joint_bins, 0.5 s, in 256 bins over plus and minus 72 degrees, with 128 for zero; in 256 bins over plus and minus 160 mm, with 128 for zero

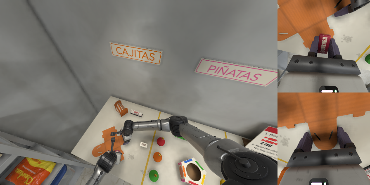R joints 33 27 -65 80 53 -59 -31, 476 -114 20, 8 31 -95, 96 -27 -1, 75. L joints 33 20 -76 96 30 -67 21, 408 -9 64, 21 -26 -94, -77 -63 0, 30. Torso joints 495. Base. Camera 219 -50 861, 49 -42 -76, -65 -76 0

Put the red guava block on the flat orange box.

131 132 125 124 150 127 82 196 134 126 123 121 141 137 103 73 128 128 128 128
